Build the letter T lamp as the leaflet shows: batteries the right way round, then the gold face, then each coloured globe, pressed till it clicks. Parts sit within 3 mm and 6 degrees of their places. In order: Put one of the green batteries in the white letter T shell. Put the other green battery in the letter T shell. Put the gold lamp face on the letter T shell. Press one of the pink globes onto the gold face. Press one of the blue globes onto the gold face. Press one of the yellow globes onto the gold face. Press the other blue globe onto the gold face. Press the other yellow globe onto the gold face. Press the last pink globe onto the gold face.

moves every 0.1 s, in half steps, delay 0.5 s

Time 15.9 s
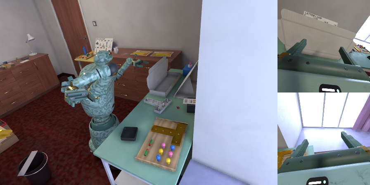C531 R419607423566507425430468436110e445598502 L502666670582507443443493418110e401707698

hold
R498496499e494490507 L498494499
R496486501e483472516 L498484501e495484505
R493472502e477456525 L496472501501500498500e492468508
R493462502501500498500e473444530 L496462501e489456509
R496454501e473440532 L498454501e492450512
R498446499e473442532 L498444499e498444516
R498448501e476448527 L498448499e498448514
R498458501e482454520 L500458500e494454507
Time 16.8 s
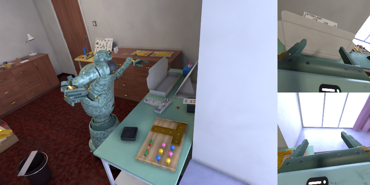C531 R419604423566507425430468436110e441592505 L502662670582507443443494418110e400703700

R500458500e483454518 L500458500e494454507
R500458500e483454518 L498456499e494452507
R500456500e483454518 L498456501e494452507
R500458500e483454516 L500458500e494452507
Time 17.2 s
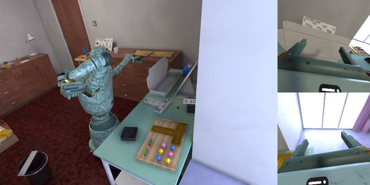C531 R418593423566507425430468436110e436580512 L501651670582507443443494418110e399692703

R500458500e483454516 L500458500e494452507
R500458500e484454514 L500458500e494452507
R500460500e484454514 L500460500e495454505
R500460500e484454514 L500458500e496454505
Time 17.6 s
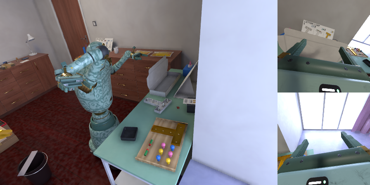C531 R418584423566507425430468436110e432569516 L501642670582507443443494418110e398682704

R500458500e484456514 L500458500e496452507
R502458501e484456514 L500460500e496452507
R502460501e484456512 L500462500e495454505
R502464501e484454512 L500464500e495454505
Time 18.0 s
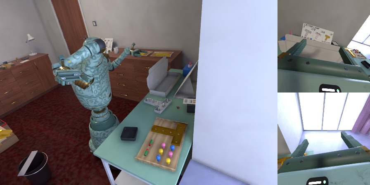C531 R418575423566507425430468436110e428559519 L501633670582507443443494418110e398671705

R502472501e485454510 L500472500e491458502
R502484501499500502500e485466508 L502484501e493470502
Re490484506 L502494501499500502500
hold
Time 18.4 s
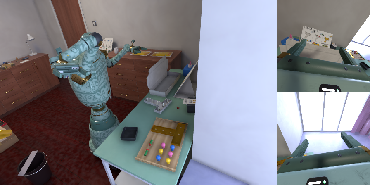C531 R418566423566507425430468436110e425550522 L502624670582507443443494418110e397661707

L500498500
R498496499
hold
B500499502
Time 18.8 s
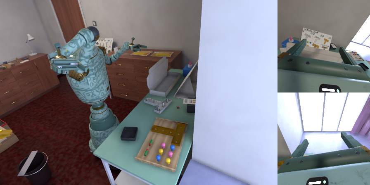C531 R419563423566507425431468436110e422543523 L502621670582507443443493418110e396654707

B502496511
B504492525
B507487539
B509482552
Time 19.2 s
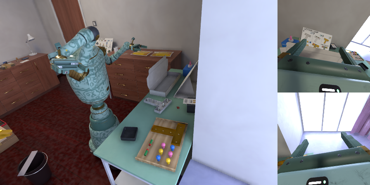C531 R419562423566507425431468436110e422543523 L502621670582508443443493418110e396654708

B511478562
B512477568
B513476571
B512477568
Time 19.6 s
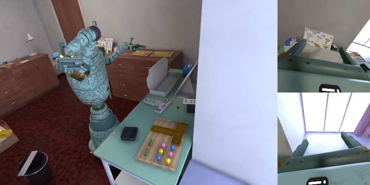C531 R432562423571507430435468431110e427543524 L497621675586508449449493414110e388654705

B511479563
B509482552
B507486540
B505491526
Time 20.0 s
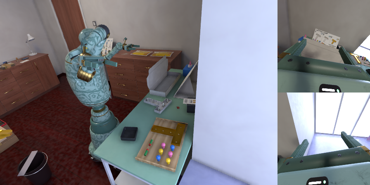C531 R467562428583508445450468420110e443543526 L481621688594508467467493406110e369654696

hold
hold
hold
hold
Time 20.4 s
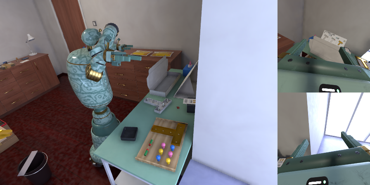C531 R495563437591508459464468413110e455543530 L467621696598508482483493402110e354654687

hold
hold
hold
hold
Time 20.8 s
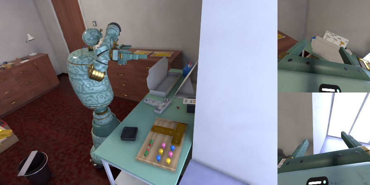C531 R498562439592507461465468412110e456543531 L465621697598508484485493401110e353654685

R499500498
R498498491498502499500
R495492482497506497500e512506493
R489488470493510496500e522512489
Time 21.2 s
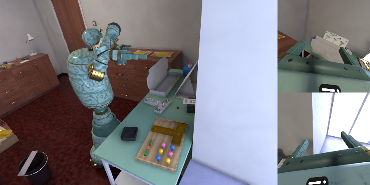C531 R498562439592507461465468412110e456543531 L466621697598508484485493401110e353654685

R486484459489512495500e528514483
R483478450487516494500e535520476
R476472442483520495500e543526472
R470464436477524494500e546534467
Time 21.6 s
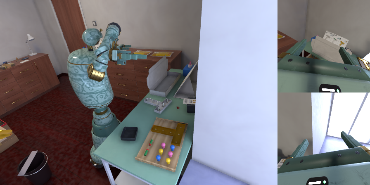C531 R497562437591506459463467413110e457543530 L465621697598508484485493401110e353654685

R464454434469526494500e550542460
R459444437462528496500e554550454
R456432442457528497500e553556448
R457422453451528499500e554566440
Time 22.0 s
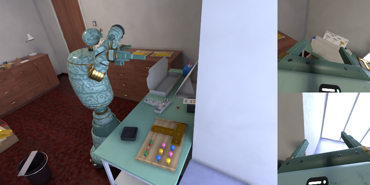C531 R493557427586499448452460422110e465547524 L466620697598508484484493401110e353654685

R462410471441526503500e550574437
R472398495433524509500e544582431
R490394520426520513500e535590423
R515396545420514520500e526594418
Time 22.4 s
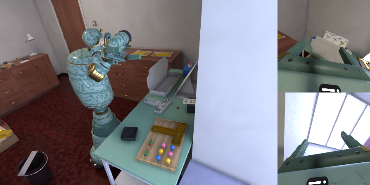C531 R484545413574481435438443446110e475557514 L466621697598508484484493401110e353654685

R545408572416508527500e512596410
R575430597413500537500e502596409
R607462618411492546500e484596405
R629502628409488552500e468588402
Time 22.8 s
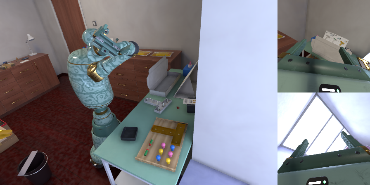C531 R479524412565456438438422490110e485574499 L466621697598508484484493401110e353654685

R619536611409492552500e451576400
R572540571410504540500e431554394
R519518545405514522500e415528394
R506516564394510517500e408508405
